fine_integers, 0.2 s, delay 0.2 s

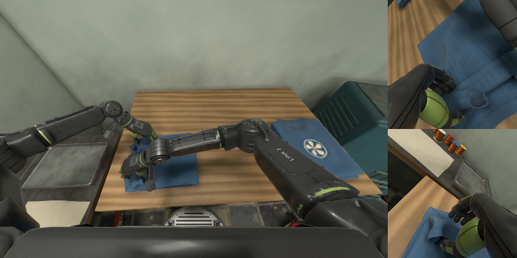R 279 244 47, -1 16 -99, -6 99 16, 43, tips 15 17 125, 21 76 125, 4 75 126, -12 75 122, -28 74 110. L 447 250 45, -3 19 -98, -5 98 19, 44, tips 15 -17 124, 21 -76 125, 4 -76 125, -13 -75 122, -28 -76 110. Base. Head 0 52. Camera 99 3 596, 62 0 -79, 0 -100 0
27891,24418,4705,981,-31287,-2488,4315,1511,1714,12463,2071,7597,12523,401,7461,12552,-1239,7464,12179,-2849,7387,10963,44701,25019,4503,798,-31064,-2923,4435,1497,-1693,12416,2071,-7620,12478,391,-7637,12464,-1259,-7458,12170,-2837,-7576,10956,0,0,0,13,9015

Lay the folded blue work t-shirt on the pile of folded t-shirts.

27854,25558,4410,983,-31241,-3258,4168,1486,1792,12417,2106,7600,12550,408,7531,12551,-1233,7585,12139,-2768,7814,10896,44665,26181,4196,811,-31008,-3443,4214,1502,-1774,12465,2086,-7575,12538,444,-7589,12538,-1267,-7572,12149,-2774,-7746,10892,0,-3,4,7,9014
